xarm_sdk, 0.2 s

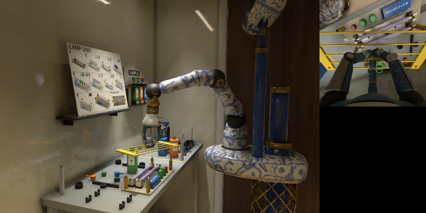R 416 438 150, 5 3 -100, 78 63 6, 5, tips 0 -8 144, 5 1 145, -16 9 145. Base. Camera -34 1514 430, 35 -93 -8, -94 -35 0
arm.set_servo_cartesian([416.5, 438.5, 150.1, 176.6, 0.4, 128.9])
arm.set_gripper_position(27)
arm.move_thumb(0.0, -7.6, 144.4)
arm.move_index(4.9, 1.1, 145.0)
arm.move_middle(-15.9, 8.9, 145.4)
base.move(0.0, 0.0, 0.0)

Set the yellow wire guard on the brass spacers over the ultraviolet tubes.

arm.set_servo_cartesian([395.1, 475.2, 126.6, 178.6, 0.4, 144.3])
arm.set_gripper_position(130)
arm.move_thumb(0.0, 13.7, 129.7)
arm.move_index(-23.5, -13.5, 119.0)
arm.move_middle(13.8, -7.5, 123.1)
